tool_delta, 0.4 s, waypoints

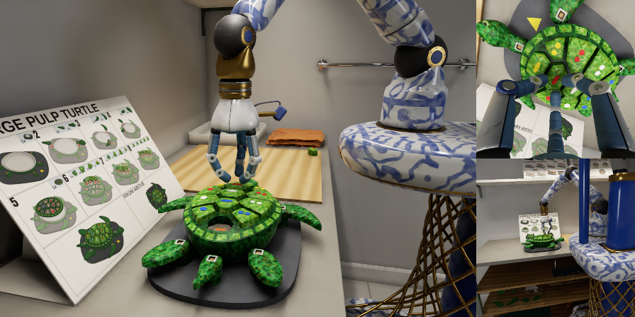R -6 214 592, 0 100 0, -24 0 -97, 23, tips 0 -21 147, 16 10 146, -16 9 147. Base. Camera 1149, 0 29 96, 100 1 0

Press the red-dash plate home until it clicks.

R500500503500500500486t500508500i494496500m506496500
